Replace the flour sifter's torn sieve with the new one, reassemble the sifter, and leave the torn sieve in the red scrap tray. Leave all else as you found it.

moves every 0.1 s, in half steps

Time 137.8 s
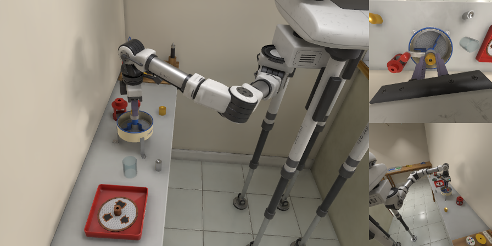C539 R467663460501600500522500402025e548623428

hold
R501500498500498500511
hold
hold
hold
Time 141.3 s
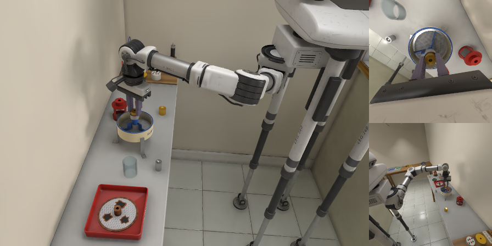C539 R467663460499600500415499553025e551610430

hold
R503500499500524500500
R503500499500564500500
R503500499500594500500
R503500499500604500500
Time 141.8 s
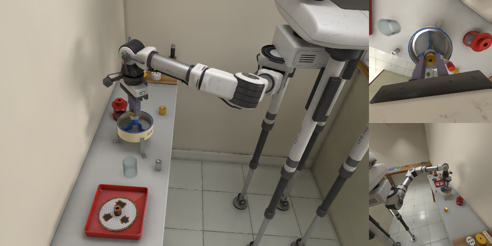C539 R467663460499600500447500585025e551612429

R503500499500606500500
R503500499500606500500
R503500499500606500500
R503500499500604500500
R503500499501604503500
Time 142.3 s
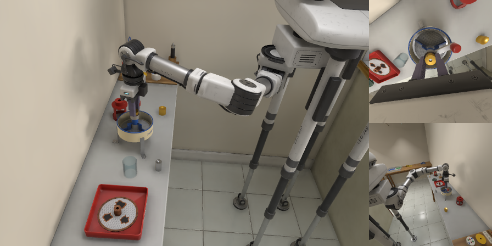C539 R467663460500600500534500594025e550617428

R503500499502606501500
R503500499500606500500
R503500497500606500500
R503500497500606500500
R503500497500604500500e498506499
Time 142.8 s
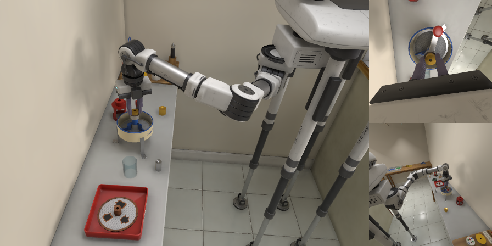C539 R467663461500600501595500531025e549622427

R503500499500598500500e502492501
R501500498500588500500
R502500496500576500500
R502500496500562500500
R502500496500542500500
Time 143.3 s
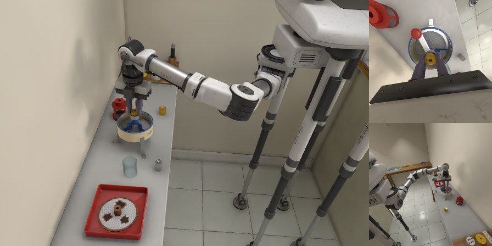C539 R467663460500600501595500468026e548622428

R503500499500524500500
hold
hold
R500500500500500500500
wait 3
R500500500500500500519
hold
hold
